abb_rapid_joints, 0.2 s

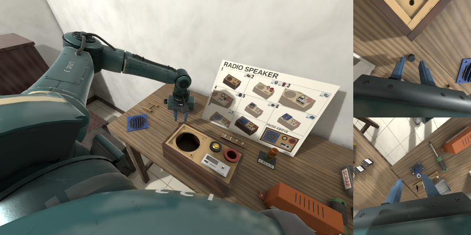R joints 118 90 -97 114 -81 108 -133, 334 -435 1063, 1 0 -100, 36 93 1, 49. L joints 99 54 -121 96 93 -66 73, 467 310 857, 0 0 -100, -54 84 0, 35. Torso joints 390. Base. Head 37 45. Camera 94 49 1320, 56 43 -71, 61 -80 0
T_ROB_R: MoveAbsJ [118.0,90.0,-97.4,113.9,-81.3,108.4,-133.3], vmax, fine, tool0;
T_ROB_R: g_MoveTo 48.8;
T_ROB_L: MoveAbsJ [99.1,54.4,-120.9,96.4,93.0,-66.0,72.5], vmax, fine, tool0;
T_ROB_L: g_MoveTo 34.6;
Set_torso [389.6];
Set_base [0.0,0.0,0.0];
Set_head [37.3,45.0];

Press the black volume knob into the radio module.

T_ROB_L: MoveAbsJ [99.0,54.4,-120.9,96.3,93.0,-65.9,72.0], vmax, fine, tool0;
Set_base [0.1,-0.1,0.0];
